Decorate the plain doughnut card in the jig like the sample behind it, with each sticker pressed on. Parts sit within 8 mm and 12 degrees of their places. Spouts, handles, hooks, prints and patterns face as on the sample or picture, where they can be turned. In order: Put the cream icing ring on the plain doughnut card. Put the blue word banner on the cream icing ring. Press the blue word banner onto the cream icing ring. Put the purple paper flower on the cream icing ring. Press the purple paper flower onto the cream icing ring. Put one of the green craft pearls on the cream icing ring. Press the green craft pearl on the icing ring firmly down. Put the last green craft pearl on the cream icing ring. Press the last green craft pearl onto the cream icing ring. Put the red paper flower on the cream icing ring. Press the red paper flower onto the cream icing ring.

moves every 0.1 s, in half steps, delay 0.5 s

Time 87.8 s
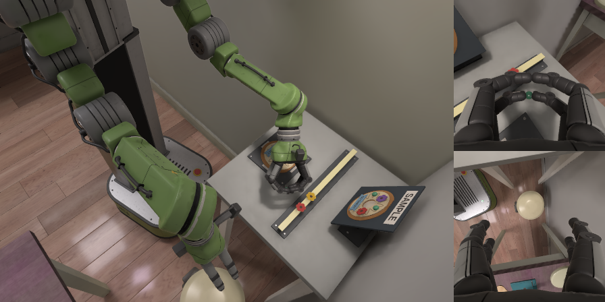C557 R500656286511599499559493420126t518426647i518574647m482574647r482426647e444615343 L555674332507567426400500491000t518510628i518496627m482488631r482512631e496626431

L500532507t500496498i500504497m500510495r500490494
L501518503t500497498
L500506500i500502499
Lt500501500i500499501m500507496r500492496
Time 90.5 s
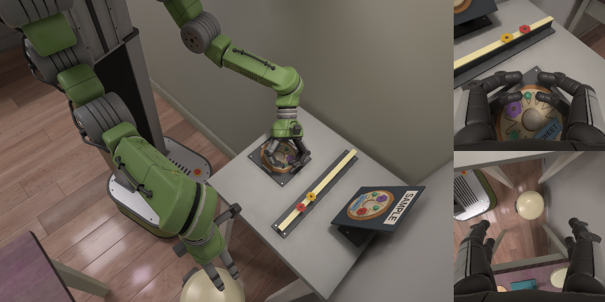C557 R500656286511599499559493420126t518426647i518574647m482574647r482426647e444615343 L558681354506567426400498491021t518519631i518482630m482482631r482519631e489629442

L499512502
L498514503
L498514503m500498502
hold
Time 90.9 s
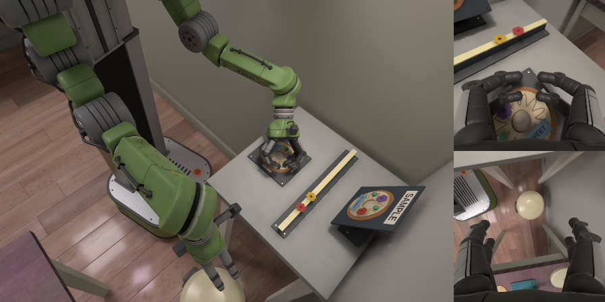C557 R500656286511599499559493420126t518426647i518574647m482574647r482426647e444615343 L554681353504567426401495490021t518519631i518482630m482482631r482519631e488629443

L495512504m500497504
Lm500496505
Lm500495505
hold
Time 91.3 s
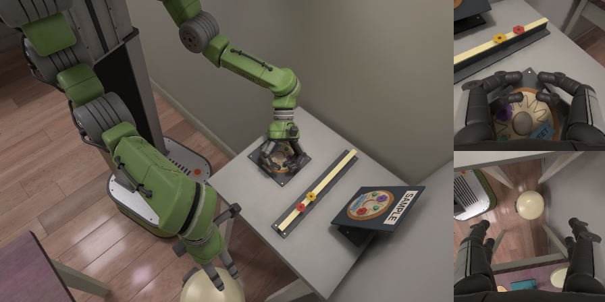C557 R500656286511599499559493420126t518426647i518574647m482574647r482426647e444615343 L554682353504566425401496491021t518519631i518482630m482483628r482519631e488629442

Lm500494505
Lm500493505
hold
Lm500492506
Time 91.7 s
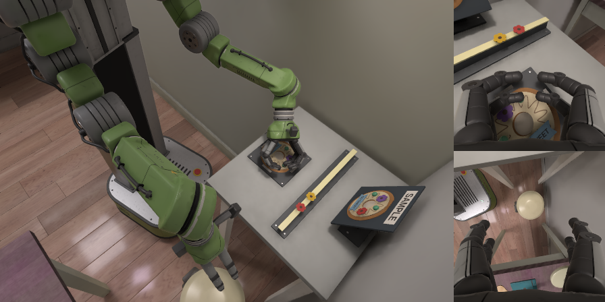C557 R500656286511599499559493420126t518426647i518574647m482574647r482426647e445615343 L555682353504567426401496491021t518519631i518482630m482484628r482519631e488629442

hold
L496504502t500503500i500496500m500488506r500503500
L496486502m500487505
L500472493501496503500m500487504r500503500
L509466475503488502500m500496500
L514472459508478503500m500504497
L517480447512472503500m500507497
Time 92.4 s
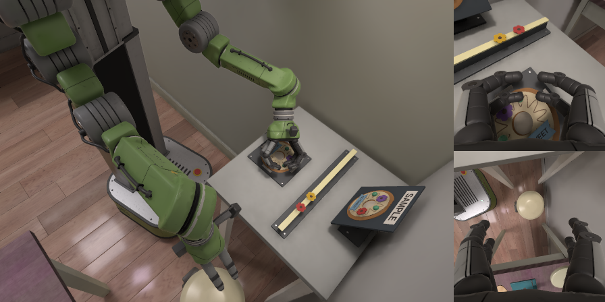C557 R500656286511599499559493420126t518426647i518574647m482574647r482426647e445615343 L554682353504567426401496491021t518519631i518482630m482483629r482519631e488629442

L517486442512468503500m500506497
L519486439512468503500
L519486439512468503500
L521486440513468501500
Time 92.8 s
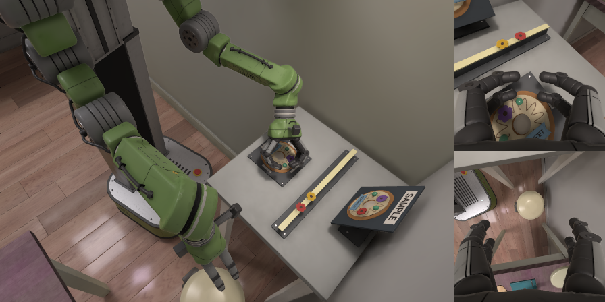C557 R500656286511599499559493420126t518426647i518574647m482574647r482426647e445615343 L555678351506568427401494486028t518522631i518478631m482471634r482522631e489628442

L520488442513468501500
L519486443512468503500
L516490449512468503500
L514502459511472502500
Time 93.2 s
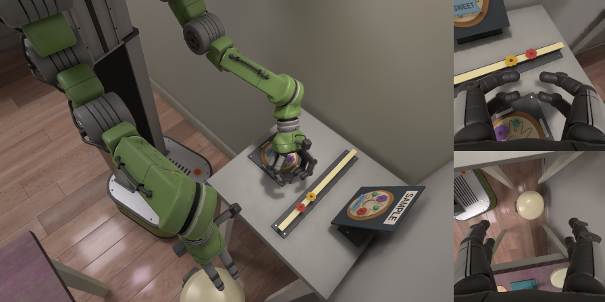C557 R500656286511599499559493420126t518426647i518574647m482574647r482426647e444615343 L560675338520575437407494464028t518522631i518478631m482478631r482522631e493625433

L509514470506482502500
L504526486
L502526497500498500500
L501512503
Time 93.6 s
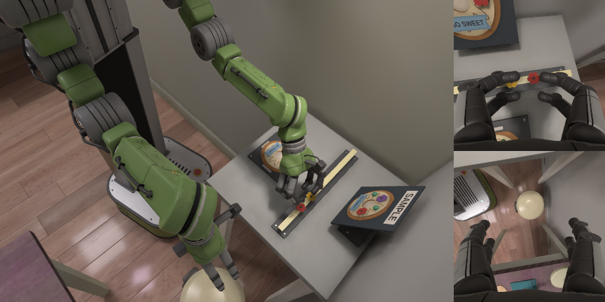C557 R500656286511599499559493420126t518426647i518574647m482574647r482426647e444615343 L565672325532581451418497443028t518522631i518478631m482478630r482522631e499618419

hold
L498500503
hold
hold
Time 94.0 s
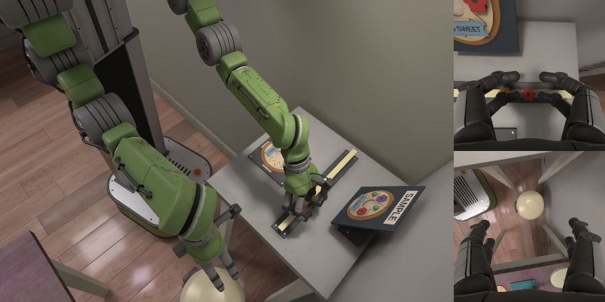C557 R500656286511599499559493420126t518426647i518574647m482574647r482426647e444615343 L567675318537584460427499432028t518522631i518478631m482478630r482522631e503614409

hold
L500502504
L498508506
L498510506
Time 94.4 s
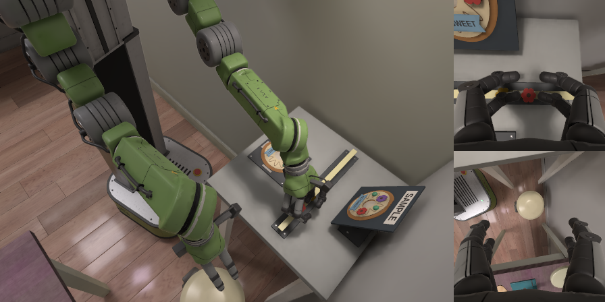C557 R500656286511599499559493420126t518426647i518574647m482574647r482426647e444615343 L567677318537584460427500431028t518522631i518478631m482478630r482522631e503614408

L498508503501500498500
L499504502
L499502502500500500500
hold
hold
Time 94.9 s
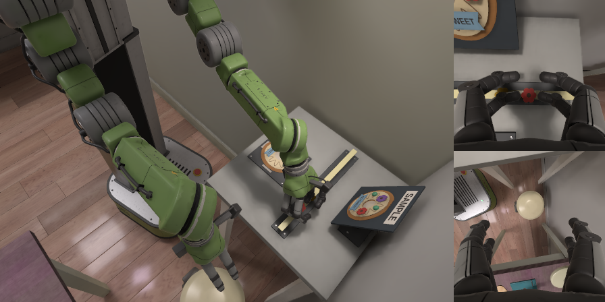C557 R500656286511599499559493420126t518426647i518574647m482574647r482426647e444615343 L567678319537584460427500431028t518522631i518478631m482478630r482522631e503614409

L501500503t500496499i500505500m500505500r500495500
L499498502
Lt500496500i500505500
Lt500497500i500504500m500501500r500500501
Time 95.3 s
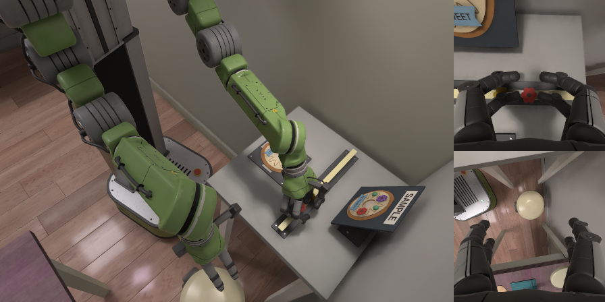C557 R500656286511599499559493420126t518426647i518574647m482574647r482426647e444615343 L567680319537584460427500431028t518522631i518478631m482478630r482522630e503614408

Lm500499500r500501500
Lt500502500i500501500m500501500r500499500
L499496502502500497500t500500499i500503498m500505498r500495498
L499496502507500493500t500499499i500504498m500506498r500494498
L497496501508500491500t500497499i500505498m500506498r500493498
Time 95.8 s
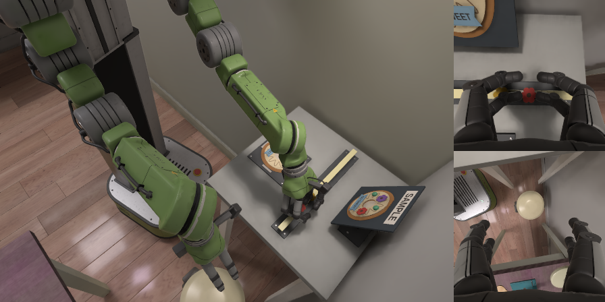C557 R500656286511599499559493420126t518426647i518574647m482574647r482426647e444615343 L567680319537584461427500431019t518518630i518483631m482481631r482518631e503614408

L497496501508500491500m500507497r500492497
L499498502507500493500
L499498502506500494500
L499498502503500495500
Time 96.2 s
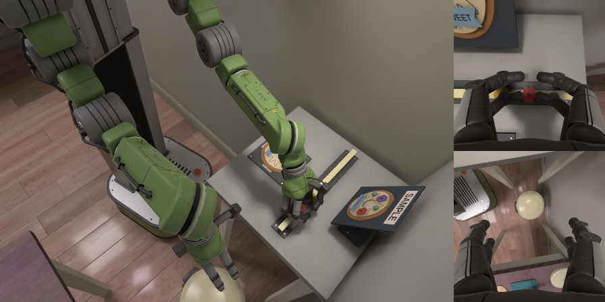C557 R500656286511599499559493420126t518426647i518574647m482574647r482426647e444615343 L567679319539584462427502432016t518517630i518486630m482482630r482518631e503614408

hold
L501498503496500502500
L501498503493500507500
L502500504492500509500
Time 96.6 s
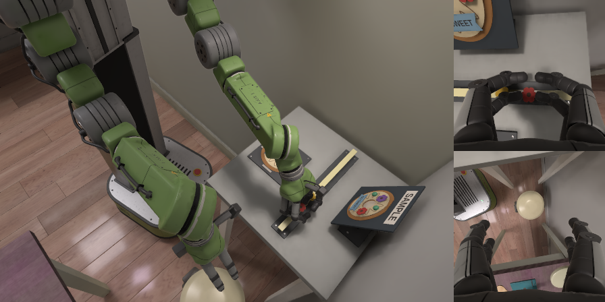C557 R500656286511599499559493420126t518426647i518574647m482574647r482426647e444615343 L567679319544584467428511432009t518515629i518490628m482482631r482518631e502614406

L502500504492500509500t500498499i500503499m500506498r500494498
Lt500500501i500495502m500499502r500503502
L498498503m500498503
Lm500497503r500504503
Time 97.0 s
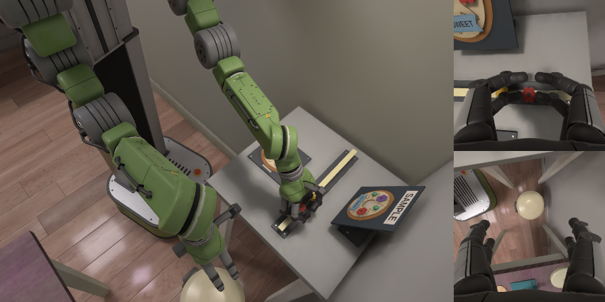C557 R500656286511599499559493420126t518426647i518574647m482574647r482426647e444615343 L567679318544583466428510432009t518515629i518490628m482482631r482517631e502614406

Li500498501
hold
hold
L501494503m500500499r500500499
